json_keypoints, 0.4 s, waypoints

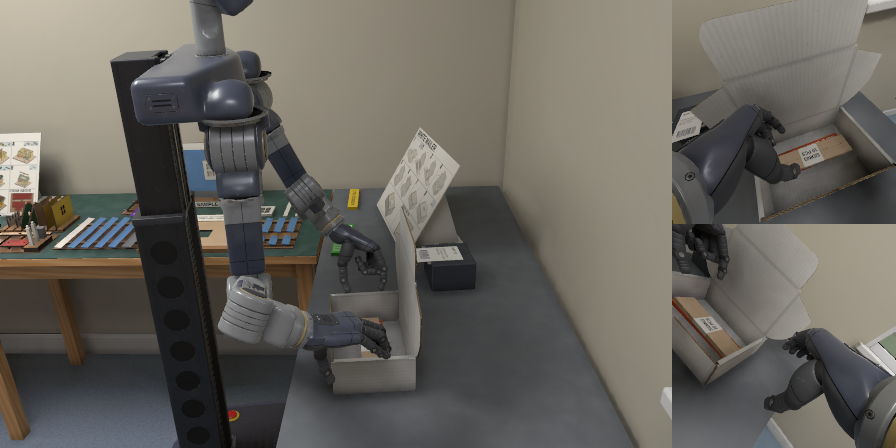R 261 -454 135, 32 12 -94, 89 29 34, 83, tips 15 -2 124, 21 96 125, 4 96 125, -12 96 122, -27 93 108. L 312 -203 137, -1 -47 -88, -100 7 -2, 36, tips 15 -11 124, 15 -82 125, 6 -44 74, -10 -40 66, -21 -39 59. Base. Camera 190 -1266 749, 6 91 -40, 100 -9 -5
{"right": {"points": [222.1, -467.5, 248.2, 214.6, -468.9, 117.8, 306.8, -438.5, 153.0], "thumb": [14.9, -2.3, 124.0], "index": [20.8, 95.7, 125.3], "middle": [4.2, 96.1, 125.0], "ring": [-12.3, 96.5, 121.7], "little": [-26.5, 93.4, 107.5]}, "left": {"points": [313.2, -146.5, 242.5, 283.3, -201.2, 136.1, 339.7, -204.9, 137.2], "thumb": [15.1, -11.3, 124.4], "index": [15.0, -81.8, 125.3], "middle": [6.5, -43.7, 73.8], "ring": [-9.8, -40.2, 65.9], "little": [-21.5, -39.2, 59.3]}, "base": [0.0, 0.0, 0.000]}

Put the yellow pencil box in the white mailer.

{"right": {"points": [221.8, -467.2, 248.5, 214.3, -468.8, 118.1, 306.6, -438.3, 153.4], "thumb": [14.9, -2.4, 124.0], "index": [20.8, 95.9, 125.2], "middle": [4.3, 96.3, 125.0], "ring": [-12.2, 96.8, 121.6], "little": [-27.4, 96.7, 105.7]}, "left": {"points": [313.5, -51.7, 265.5, 288.5, -85.2, 150.4, 337.4, -88.6, 151.2], "thumb": [15.1, -17.6, 124.4], "index": [15.0, -76.1, 125.3], "middle": [6.5, -43.3, 73.3], "ring": [-9.9, -40.3, 65.6], "little": [-21.3, -39.3, 59.4]}}
